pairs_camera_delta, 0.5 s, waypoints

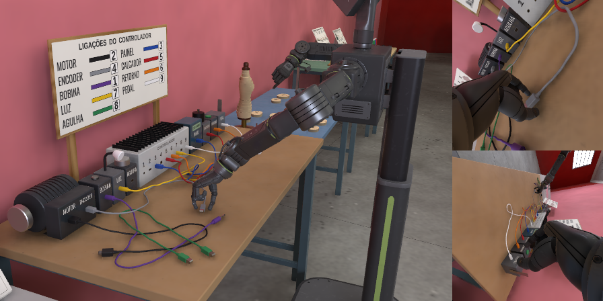R 221 -289 2148, -57 70 43, -29 31 -90, 14, tips 12 21 104, 13 58 105, 6 36 62, -8 34 55, -18 33 50. L -70 169 1454, -7 99 10, 99 7 -7, 18, tips 13 -18 105, 13 -61 106, 6 -36 62, -8 -34 56, -18 -33 50. Base. Camera 652, 2 -94 -33

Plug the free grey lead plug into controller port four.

R: position x=+0 y=+0 z=+0 grip=+1 thumb thumb_x=+0 thumb_y=+0 thumb_z=+0 index index_x=+0 index_y=-1 index_z=+0 middle middle_x=+0 middle_y=+0 middle_z=+0 ring ring_x=+0 ring_y=+0 ring_z=+0 little little_x=+1 little_y=+0 little_z=-1 | L: position x=+0 y=+1 z=+0 grip=-11 thumb thumb_x=+1 thumb_y=-8 thumb_z=+0 index index_x=+0 index_y=+8 index_z=+0 middle middle_x=+0 middle_y=+0 middle_z=+0 ring ring_x=+0 ring_y=+0 ring_z=+0 little little_x=+0 little_y=+0 little_z=+0 | base forward=+0 left=+0 turn_left=+0.0
